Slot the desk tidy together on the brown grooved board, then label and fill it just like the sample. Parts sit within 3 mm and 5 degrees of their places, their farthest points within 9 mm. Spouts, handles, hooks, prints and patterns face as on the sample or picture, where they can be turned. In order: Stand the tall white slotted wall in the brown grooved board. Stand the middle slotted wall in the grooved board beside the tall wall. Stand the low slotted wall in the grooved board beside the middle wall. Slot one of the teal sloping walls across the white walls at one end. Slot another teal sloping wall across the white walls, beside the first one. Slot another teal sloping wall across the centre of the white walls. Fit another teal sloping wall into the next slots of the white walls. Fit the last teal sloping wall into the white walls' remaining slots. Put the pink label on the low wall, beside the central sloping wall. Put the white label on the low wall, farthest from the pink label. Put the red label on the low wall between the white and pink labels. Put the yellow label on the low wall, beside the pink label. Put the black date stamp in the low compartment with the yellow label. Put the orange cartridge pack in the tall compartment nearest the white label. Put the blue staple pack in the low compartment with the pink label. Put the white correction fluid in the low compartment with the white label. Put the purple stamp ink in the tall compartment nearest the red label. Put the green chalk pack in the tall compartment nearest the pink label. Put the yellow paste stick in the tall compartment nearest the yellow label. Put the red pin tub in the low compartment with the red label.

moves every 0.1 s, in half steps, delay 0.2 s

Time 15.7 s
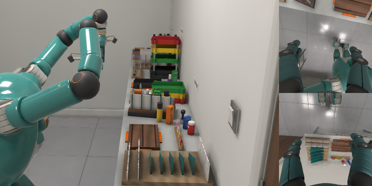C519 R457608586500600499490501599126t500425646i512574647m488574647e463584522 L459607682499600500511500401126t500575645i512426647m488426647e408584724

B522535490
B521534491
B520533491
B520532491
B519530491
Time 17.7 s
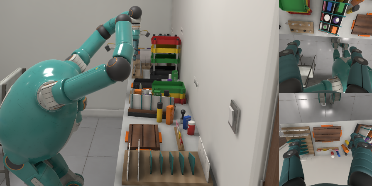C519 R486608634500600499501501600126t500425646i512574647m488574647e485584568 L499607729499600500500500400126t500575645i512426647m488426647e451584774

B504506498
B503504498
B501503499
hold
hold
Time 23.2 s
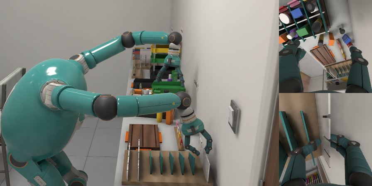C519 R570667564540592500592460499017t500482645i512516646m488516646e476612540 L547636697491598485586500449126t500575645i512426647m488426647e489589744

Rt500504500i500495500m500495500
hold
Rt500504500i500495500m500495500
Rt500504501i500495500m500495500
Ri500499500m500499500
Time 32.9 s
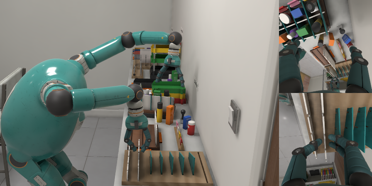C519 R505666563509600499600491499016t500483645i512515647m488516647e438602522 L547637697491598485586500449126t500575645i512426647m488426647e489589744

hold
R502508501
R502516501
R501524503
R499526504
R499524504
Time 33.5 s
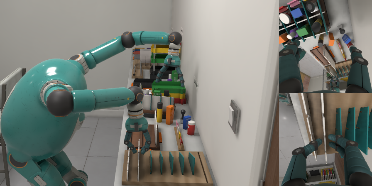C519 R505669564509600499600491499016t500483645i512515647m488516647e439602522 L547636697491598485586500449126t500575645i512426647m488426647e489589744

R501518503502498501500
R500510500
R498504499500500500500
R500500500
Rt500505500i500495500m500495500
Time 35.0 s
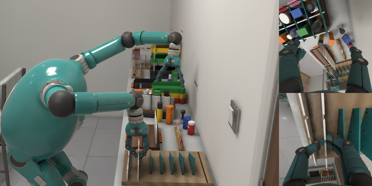C519 R505673564509600500600491499000t500490645i512507647m488507647e440603522 L547637697491598485586500449126t500575645i512426647m488426647e489589744

R500492500m500484492
R500488500
R500488500
R500490500
hold
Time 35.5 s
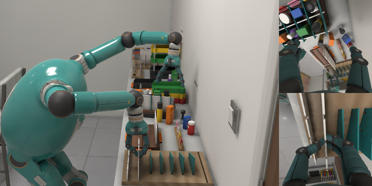C519 R505671564509600500600491499000t500492645i512507646m488507646e440603522 L547636697491598485586500449126t500575645i512426647m488426647e489589744

hold
hold
R500488500
R498478506
R500478529
R504484555
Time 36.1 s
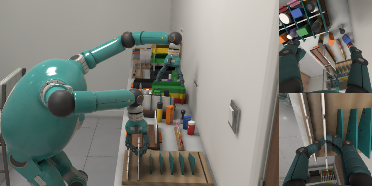C519 R505669565509600500600491499000t500492645i512507646m488507646e440602522 L547637697491598485586500449126t500575645i512426647m488426647e489589744

R507490579
R506496595e572498529
R506496603
R507496604
R506496603
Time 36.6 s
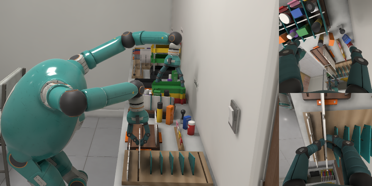C519 R506666583509600499600491500000t500492645i512507646m488507646e456602528 L547637697491598485586500449126t500575645i512426647m488426647e489589744

R506496603502500501500
R506496603
R506496603e574496573
R506498603e567490579
R505498600
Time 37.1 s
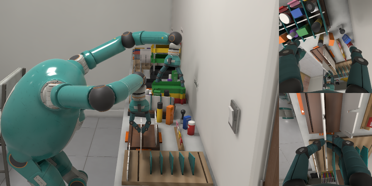C519 R508664611508600499600492500000t500492645i512507646m488507646e478603545 L547636697491598485586500449126t500575645i512426647m488426647e489589744

R504500587
R504506570
R502514540
R500520514
R501514503
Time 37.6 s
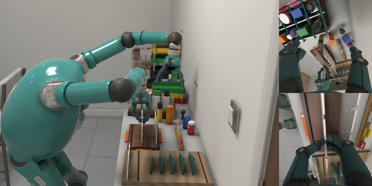C519 R509665633508600499600492499000t500492645i512507646m488507646e489603561 L547637697491598485586500449126t500575645i512426647m488426647e489589744

hold
R500500500
hold
hold
R504506498501502498500
R507510497
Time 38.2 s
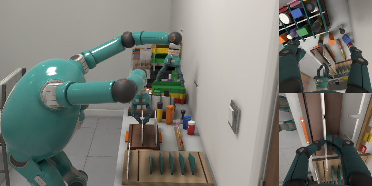C519 R510667635509600499600491500000t500492645i512507646m488507646e491604562 L547636697491598485586500449126t500575645i512426647m488426647e489589744

R505512496
R501510498
R500508500
R500508500
R500510500
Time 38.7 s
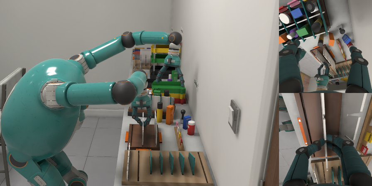C519 R510670635509600500600491499000t500492645i512507646m488507646e491606562 L547636697491598485586500449126t500575645i512426647m488426647e489589744

R500510500
R500510500
R499512497
R499514497
R499516497
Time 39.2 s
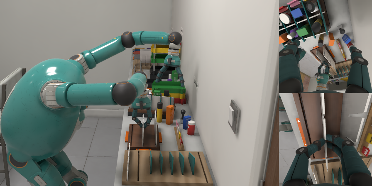C519 R511672635510600500600490499000t500492644i512507646m488507646e491607562 L547636697491598485586500449126t500575645i512426647m488426647e489589744

R499520497
R499524497
hold
R499518497
hold
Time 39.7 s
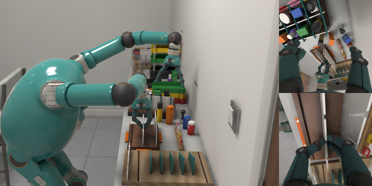C519 R511673635510599500599490498000t500493644i512507646m488508646e491608562 L547636697491598485586500449126t500575645i512426647m488426647e489589744

hold
R499514497t500510495i500490496m500491496
R499508497t500499500i500499500m500499500
R499504497t500498500i500501500m500501500
R499502497t500497500i500502500m500502500
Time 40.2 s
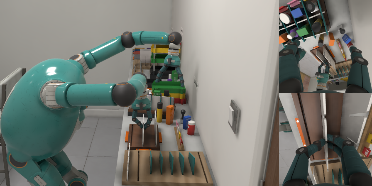C519 R511673635510600500600490499000t500493643i512508647m488509646e491608562 L547637697491598485586500449126t500575645i512426647m488426647e489589744

R498498499t500497500i500504500m500504500
R500496500t500494501i500507500m500506500
R500486500t500494501
R501476498
R498460492t500498501
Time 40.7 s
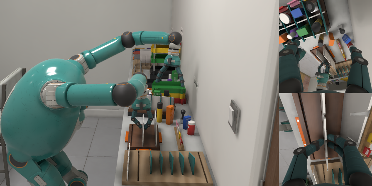C519 R510673634509600500600491499009t500487644i512513647m488513646e491608562 L547636697491598485586500449126t500575645i512426647m488426647e489589744

R496448478t500499501m500501500e482470481
R489456449e465470452
R483472421
R481486406
R479496402
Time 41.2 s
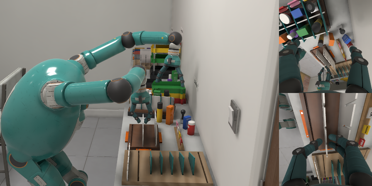C519 R509662626510600500600490499016t500483645i512516647m488516647e486602556 L547636697491598485586500449126t500575645i512426647m488426647e489589744

R479500399
R479498399
R479500399
R479500399
R480500400497498501500
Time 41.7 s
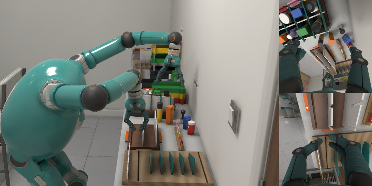C519 R502661597509600500600491499016t500483645i512516647m488516647e461602531 L547636697491598485586500449126t500575645i512426647m488426647e489589744

R479500402
R479504402
R479512406
R483528428
R491540453
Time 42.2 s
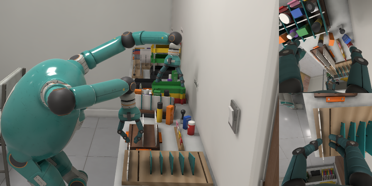C519 R496662570509600500600491500016t500483645i512516647m488516647e435601521 L547636697491598485586500449126t500575645i512426647m488426647e489589744

R497540476
R500530493
R499516502
R499506502
hold
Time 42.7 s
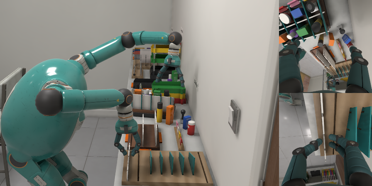C519 R495670564509600500600491500016t500483645i512516647m488516647e430601520 L547637697491598485586500449126t500575645i512426647m488426647e489589744

hold
R500506500
R500516500
R499524502
R499526502
R499524502
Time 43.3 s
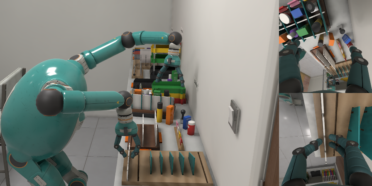C519 R495673564509600500600491499016t500483645i512516647m488516647e431601520 L547636697491598485586500449126t500575645i512426647m488426647e489589744

R499518502
R499510502
hold
hold
Rt500504500i500495499m500496500
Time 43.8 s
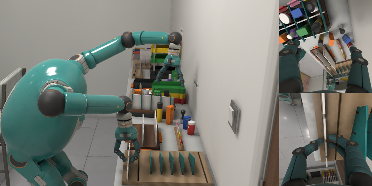C519 R494678564509600500600491499016t500483645i512516647m488516647e432602520 L547636697491598485586500449126t500575645i512426647m488426647e489589744

Rt500505500i500494499m500495500
Rt500505500
Rt500505500i500495500m500495500
Rt500505500i500496500m500495500
Rt500505500i500496500m500495500
Rt500501500i500495500m500495500
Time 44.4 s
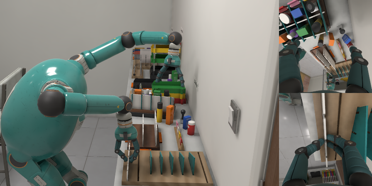C519 R494678564509600500600491499003t500490646i512510647m488510647e432602520 L547636697491598485586500449126t500575645i512426647m488426647e489589744

R500496500t500505497i500496498m500496498
R500492500t500514492i500490495m500490494
R500488500t500523486i500485491m500484491
R500488500t500524486i500483491m500483491
Rt500522487
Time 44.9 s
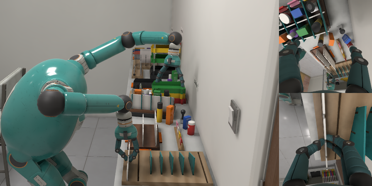C519 R494676564509600500600491499000t500491645i512508646m488507646e432602520 L547637697491598485586500449126t500575645i512426647m488426647e489589744

Rt500522488
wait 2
R501488503
R500476507
R500476529
R501484556
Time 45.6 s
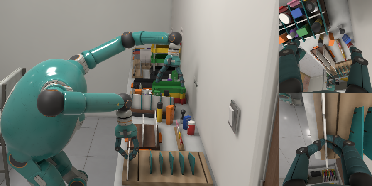C519 R495673565509600500600491500000t500492645i512507646m488507646e431601520 L547636697491598485586500449126t500575645i512426647m488426647e489589744

R503492582
R503496596e582504521
R501496602502500501500
R501494602
R500496604
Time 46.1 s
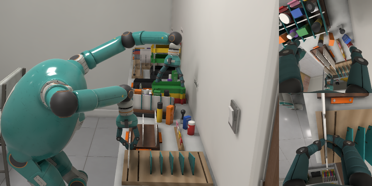C519 R495670584509600499600491500000t500492645i512507646m488507646e449602525 L547637697491598485586500449126t500575645i512426647m488426647e489589744

R500496604
R502496605
R502496605e591500580
R501498602e580494582
R502498598
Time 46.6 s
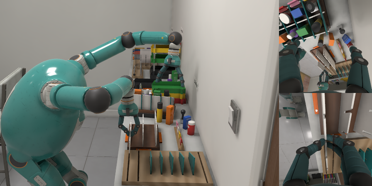C519 R495669609509600499600491500000t500492645i512507646m488507646e471604538 L547636697491598485586500449126t500575645i512426647m488426647e489589744

R500500587
R500504572
R501514542
R500520514
R499516502502500501500
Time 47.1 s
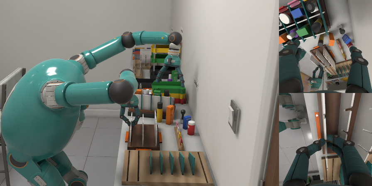C519 R496669635509600499600491500000t500492645i512507646m488507646e490604561 L547637697491598485586500449126t500575645i512426647m488426647e489589744

hold
hold
hold
R501502498
R503506495501500498500
R505508496
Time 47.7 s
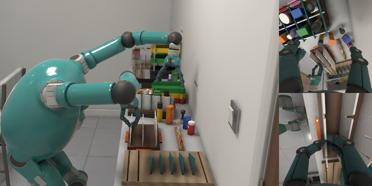C519 R496672635508600500600492499000t500492645i512507646m488507646e490606561 L547636697491598485586500449126t500575645i512426647m488426647e489589744

R505508496499500497500
R502508497
R500508500
R500508500
R500510500
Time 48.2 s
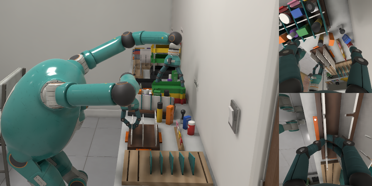C519 R497674634510599500599490499000t500492645i512507646m488507646e490607560 L547636697491598485586500449126t500575645i512426647m488426647e489589744

R500510500
R500510500
R501510498
R501512498
R500512500
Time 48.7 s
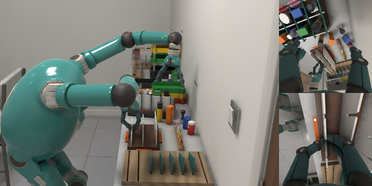C519 R497677635510599500599490499000t500492644i512507646m488507646e491609561 L547636697491598485586500449126t500575645i512426647m488426647e489589744

R498514499
R499516497
R501520498
hold
hold
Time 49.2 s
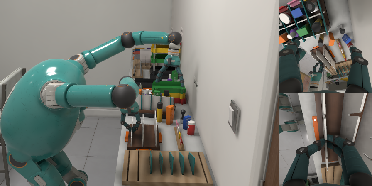C519 R497678635511599500599489499000t500493644i512508646m488508646e491609561 L547636697491598485586500449126t500575645i512426647m488426647e489589744

hold
R501508498t500511495i500491496m500491496 L497504491499496502500t500492500i500509500m500509500
R501500498t500499500i500499500m500499500 L492508480501492503500t500488500i500512500m500512500
R501500498t500498500i500501500m500501500e499490502 L488514475501492503500t500489500i500511500m500511500
R501500498t500497500i500502500m500502500e499492502 L486514471498490503500t500491499i500511499m500511499e499494497
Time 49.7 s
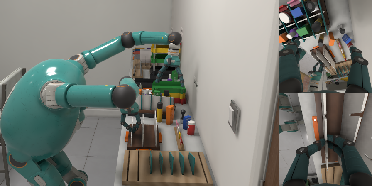C519 R497678635510599500599490499000t500493644i512509646m488508646e491609561 L546637696491598484587500450123t500571646i512431647m488431647e489589744

R500488500t500497500i500504500m500504500 L484514470498488503500t500493500i500511500m500511500
R501474498t500501500i500500499m500500499 L482514469498488503500t500494500i500511500m500511500
R503456488t500493500i500507500m500508500 L484518470498490503500t500494500i500512500m500512500
R507444471t500492500i500507500 L484516470499488502500t500493500i500512500m500512500
R513448444499500497500t500492501i500507501 L482516469499488502500t500493500i500512500m500512500
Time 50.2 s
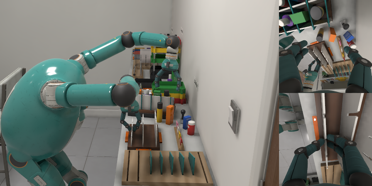C519 R497675634510599500599490499005t500489644i512511646m488511646e490607560 L543641688490598483591502459095t500558646i512446647m488446647e489589743

R520460420499500494500t500495501 L482516469498490503500t500492500i500512500m500512500
R524474403499500494500 L484516470498490503500t500491500i500512500m500512500
R526486397501500496500i500501500m500501500 L485516468498488503500t500491500i500512500m500512500
R527492395501500496500e420496429 L484516470498488503500t500491500i500512500m500512500
R527494395498500496500e420494439 L484516470498488503500t500491500i500512500m500512500
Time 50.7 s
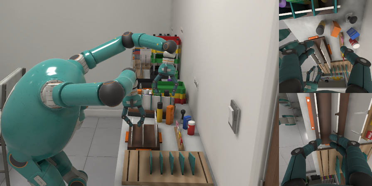C519 R501664617513599500599487499020t500481645i512518647m488518646e478602545 L538645680490598481595504468067t500548646i512463647m488463647e490589743

R526494397498500496500e422496448 L484514470499488502500t500489500i500512500m500512500
R526496397499500494500 L484514470499490502500t500488500i500505500m500505500
R527496395499500494500 L484514470498490503500t500488500i500506500m500506500
R527494395499500494500 L484518470498488503500t500487500
R528494398499500494500 L484516470498488503500t500496500i500502500m500502500
